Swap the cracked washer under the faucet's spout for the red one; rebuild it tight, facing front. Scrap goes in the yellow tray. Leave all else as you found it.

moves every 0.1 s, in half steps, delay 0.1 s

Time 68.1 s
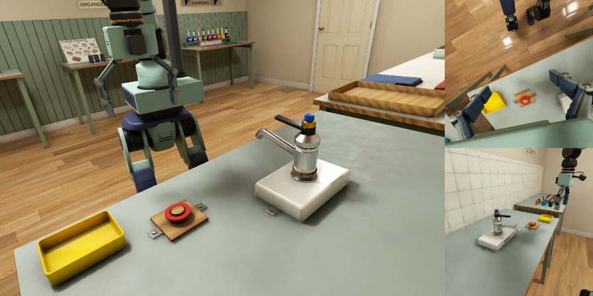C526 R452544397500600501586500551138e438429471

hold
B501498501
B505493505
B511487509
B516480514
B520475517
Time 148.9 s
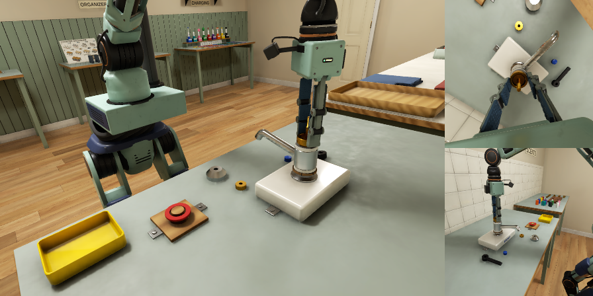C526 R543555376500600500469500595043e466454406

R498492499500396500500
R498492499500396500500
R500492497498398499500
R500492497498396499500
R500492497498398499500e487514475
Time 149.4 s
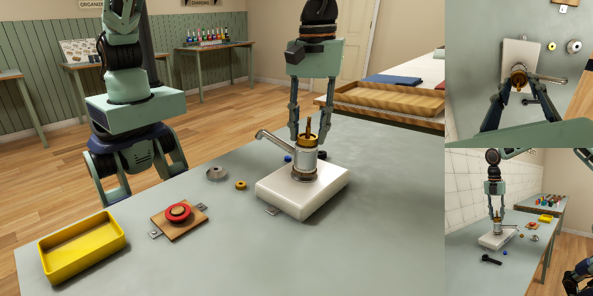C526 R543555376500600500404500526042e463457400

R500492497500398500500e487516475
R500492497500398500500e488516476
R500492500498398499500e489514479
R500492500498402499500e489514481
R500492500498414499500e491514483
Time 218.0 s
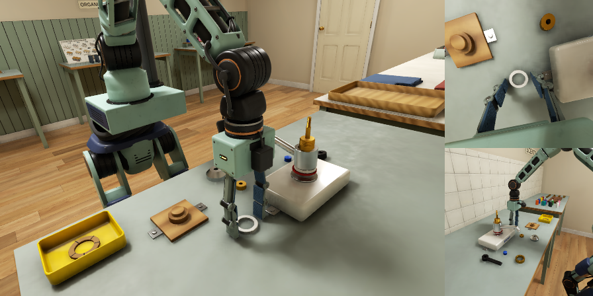C526 R507587348500600500576500565062e457460393

hold
hold
hold
hold
hold
R500500500500500500490
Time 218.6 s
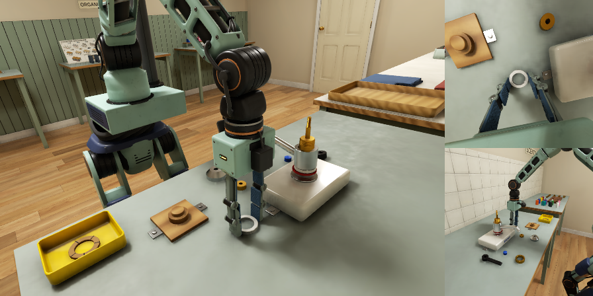C526 R507587348500600500576500565047e457460393

hold
hold
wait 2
R500474500
R500446500
R499420502
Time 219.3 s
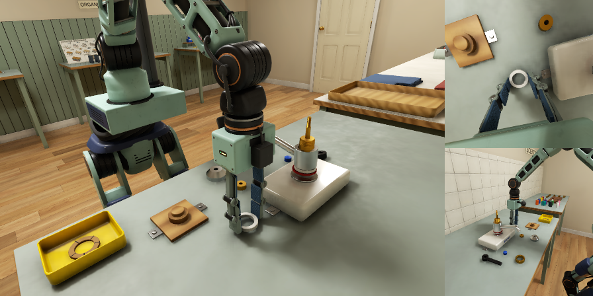C526 R507581348500600500576500565047e456457395

R500406503
R503398502
R505398504
R511402509e482470527
R522404517
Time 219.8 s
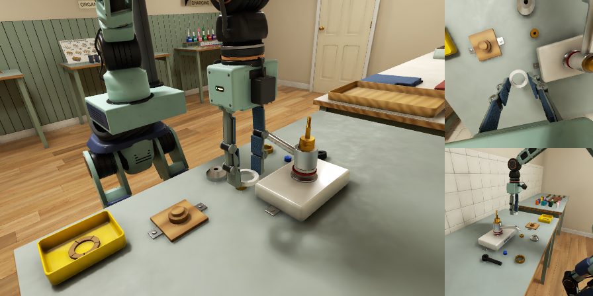C526 R508557349500600500576500565047e451448403

R539412528
R554424541
R563444549
R571460555
R578478560
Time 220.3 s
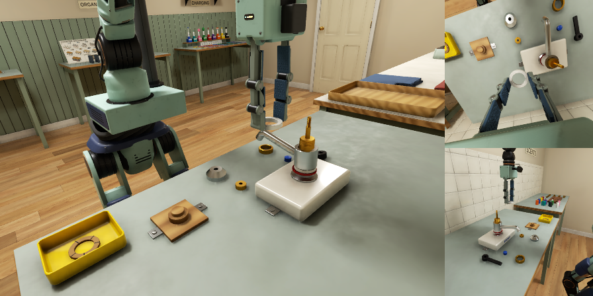C526 R523535360500600500576500564047e455443411

R579492561
R579504561501498498500
R571518555
R547544534
R523568515
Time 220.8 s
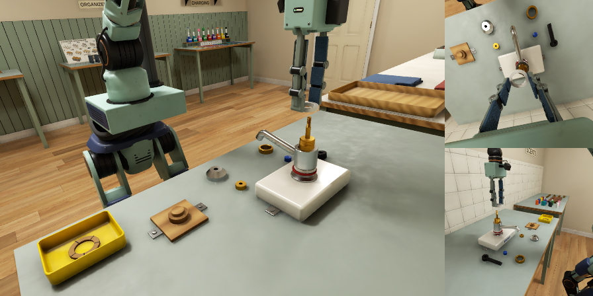C526 R542539375499600500576500565047e466448414

R506568505
R500552500
R498526499
hold
hold
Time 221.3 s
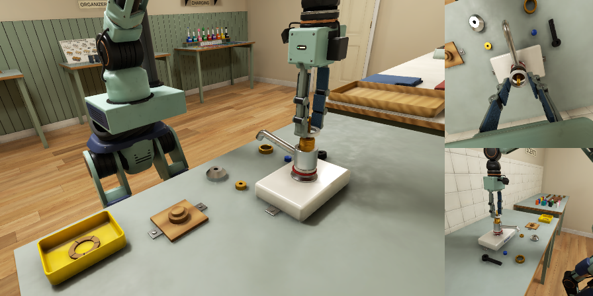C526 R543550376500600500576500565047e468451412

hold
R499510502
R499522502
R500526500
R502526501
R502528501
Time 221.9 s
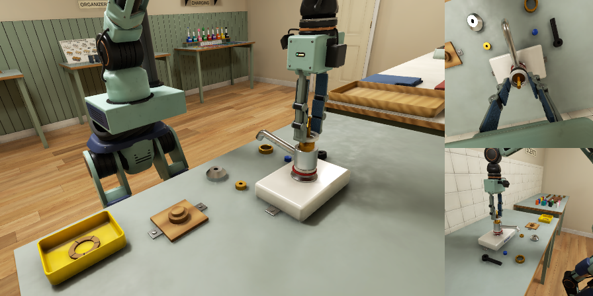C526 R543554376500600500576500565047e469452411

R500528500
R500516500
R500504500
hold
hold
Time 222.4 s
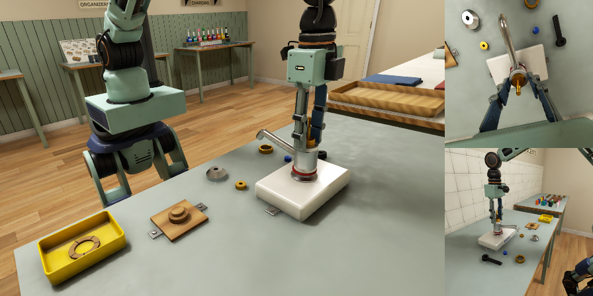C526 R543559376500600500576500565047e470453410

R500502500500500500515
hold
hold
hold
hold
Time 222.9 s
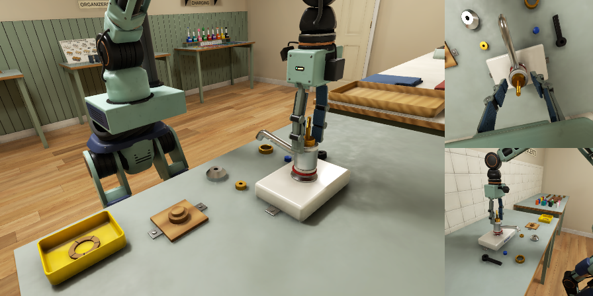C526 R543559376500600500576500565062e470453410

hold
R500474500e490494500
R500446500
R499420502
R497412510500500500495
R490426535
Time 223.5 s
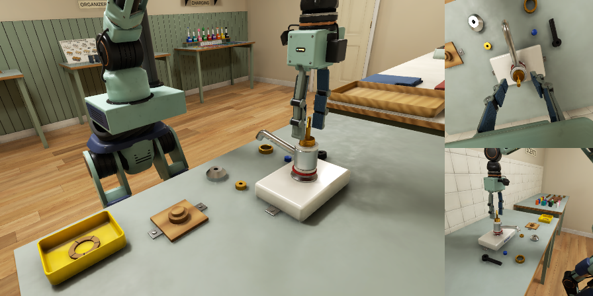C526 R543546376501600500576500565062e466448413

R483450565
R479476587
R476494597
R473502598
R473504598
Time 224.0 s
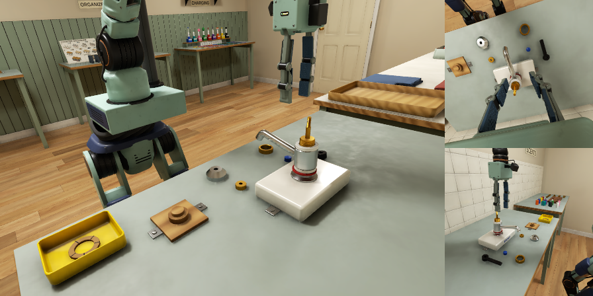C526 R537537397501600499576500565057e457437427

R474514599
R475528595
R478548584
R482566569
R487584550
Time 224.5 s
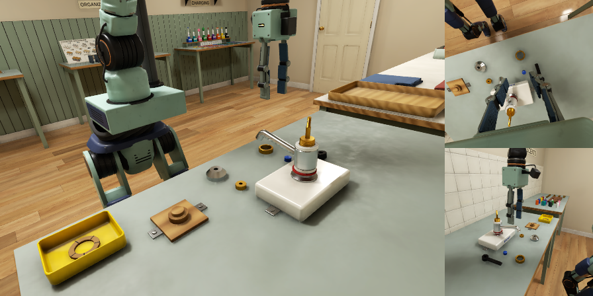C526 R531545422500600499576500565057e454433436

R493592532
R496596515e545528474
R499594504
R500576500
R500552500
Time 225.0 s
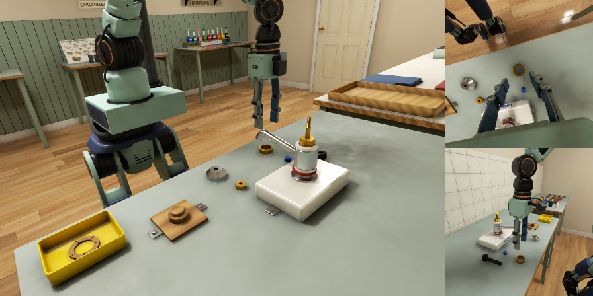C526 R529570428500600500576500565057e466440431

R500526500
hold
hold
hold
R500518500
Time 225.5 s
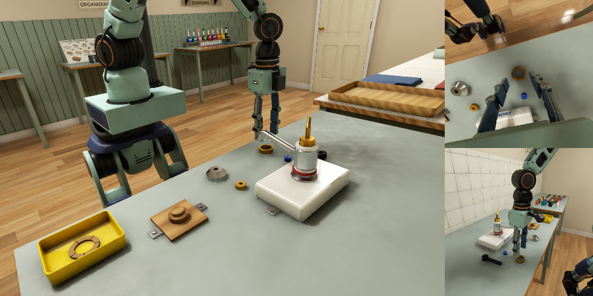C526 R529575428500600500576500565057e468441430

R500534500
R500540500
R500538500
R500532500
R500524500
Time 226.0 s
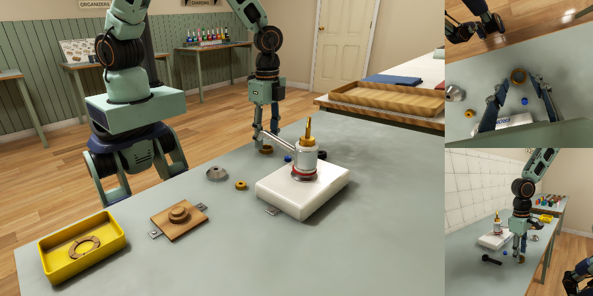C526 R529584428500600500576500565057e474446428

R500514500
hold
hold
R500498500500500500476
hold
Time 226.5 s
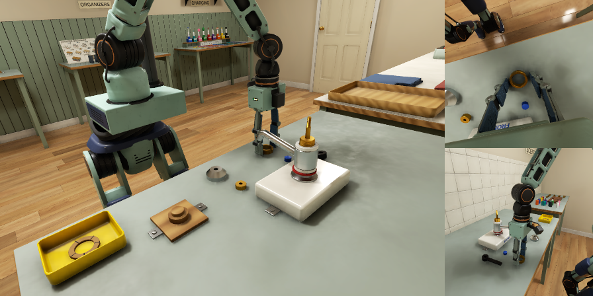C526 R529587428500600500576500565057e475447428

R500500500
hold
hold
hold
hold
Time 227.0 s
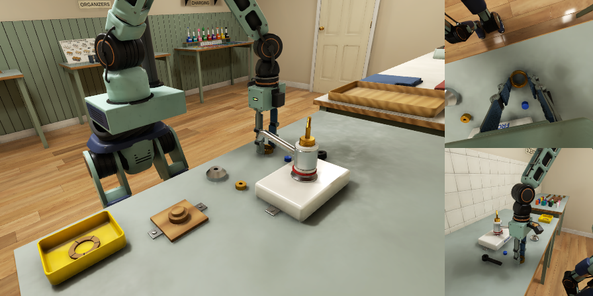C526 R529587428500600500576500565042e475447428

hold
R500474500
R500446500
R499426502
R499420502
R500434500500492500500
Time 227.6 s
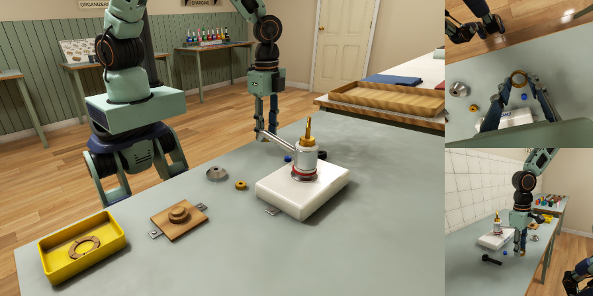C526 R529572428501600500576500565042e466440431

R501450498502478501500
R502444497500450503500
R501430496499424502500
R501422488500408500500e459484488
R505424481500400500500e462490484
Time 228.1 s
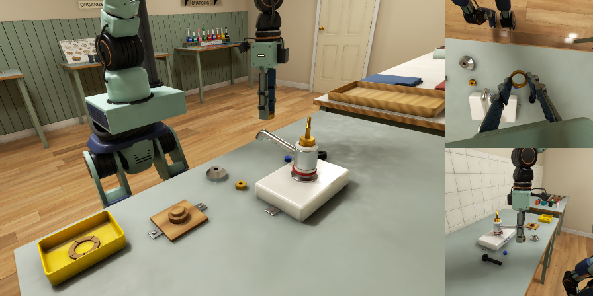C526 R529554427500600500531500595042e456435431

R508432470500398500500e472496481
R510440465499396502500
R513448454499396502500
R514458445500398500500
R517466435500396500500
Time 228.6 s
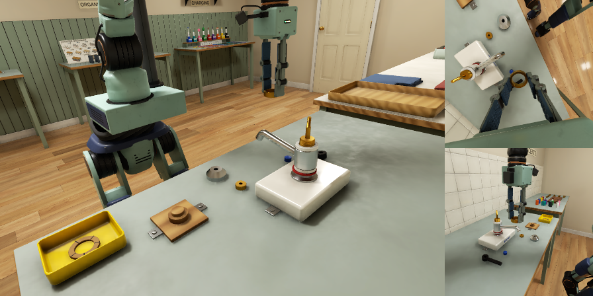C526 R532538416500600500438500579042e450435424

R518474428500396500500
R522484419499396502500
R524492410498396499500e510546427
R525498405498398499500
R523500404498398499500
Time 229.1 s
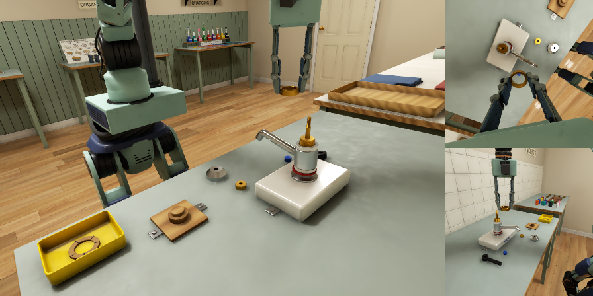C526 R538534393500600500400500492042e453446406

R524512413498396499500
R520526425498400499500
R512550451498408499500
R506568479498420499500
R502562497498446499500
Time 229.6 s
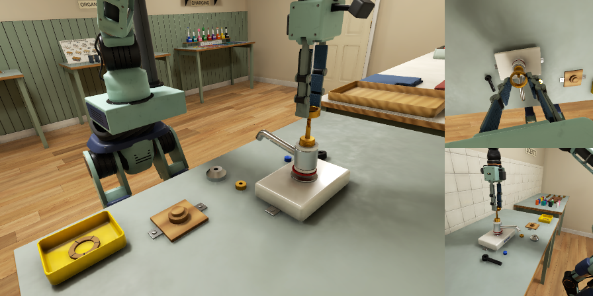C526 R542544376500600500443500418042e457461392

R500542503498470499500
R499518502500488500500
R500504500500496500500
hold
hold
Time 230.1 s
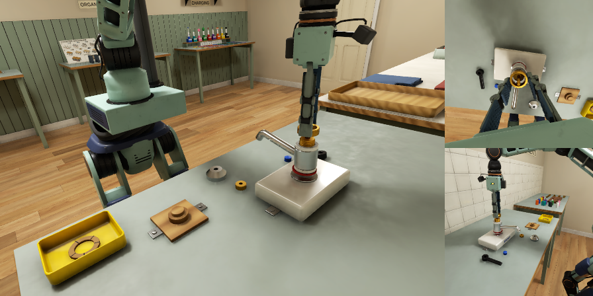C526 R543549376500600500456500410042e457463390

R500510500
R500522500
R500526500
R499524502e500514490
R499514502
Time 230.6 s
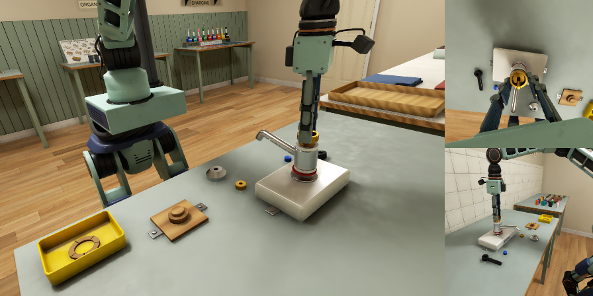C526 R542555376500600500456500410042e457466389

hold
hold
R500502500500524500500
R500502500500552500500
R500502500500578500500
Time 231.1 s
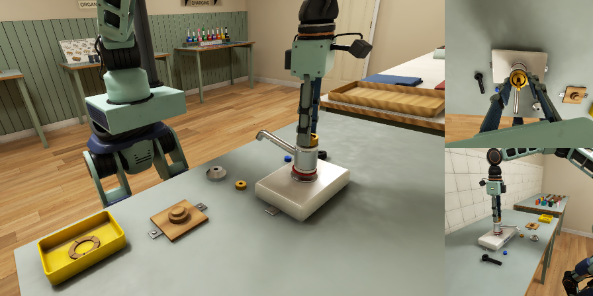C526 R543555376500600500439500420042e458465390

R500502500500594500500
R500502500500600500500
R500502500500602500500
R501502498501604498500
R501502498501604498500e508486516
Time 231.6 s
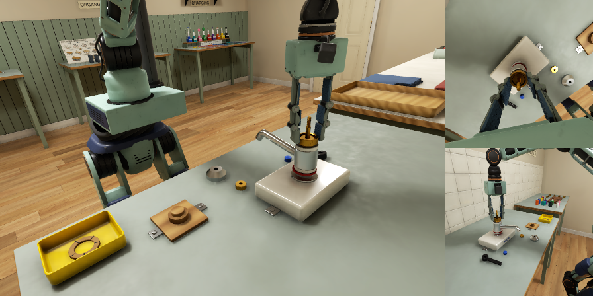C526 R543555376500600500400500503042e461459396

R500502497500604500500
R498502499500602500500
R498502499500602500500
R498502499500604500500
R498502499500604500500
